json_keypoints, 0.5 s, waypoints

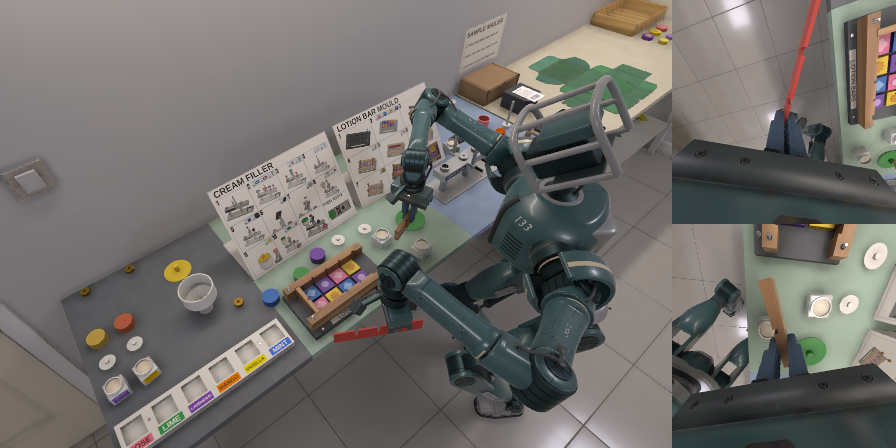R 377 -86 166, -1 0 -100, 86 -52 0, 11. L 452 299 217, 0 1 -100, 18 -98 -1, 3. Base. Camera 522 760 1056, 6 -68 -73, -100 -3 -5
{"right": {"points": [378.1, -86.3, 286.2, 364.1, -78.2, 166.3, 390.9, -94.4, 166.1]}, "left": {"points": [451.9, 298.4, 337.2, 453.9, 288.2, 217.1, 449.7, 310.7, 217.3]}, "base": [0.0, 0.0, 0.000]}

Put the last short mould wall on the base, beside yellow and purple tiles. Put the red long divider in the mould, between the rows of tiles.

{"right": {"points": [428.3, -41.3, 264.6, 426.5, -31.4, 144.6, 430.6, -50.9, 144.5]}, "left": {"points": [493.2, 249.2, 305.4, 499.7, 241.5, 185.4, 487.1, 257.1, 185.4]}}
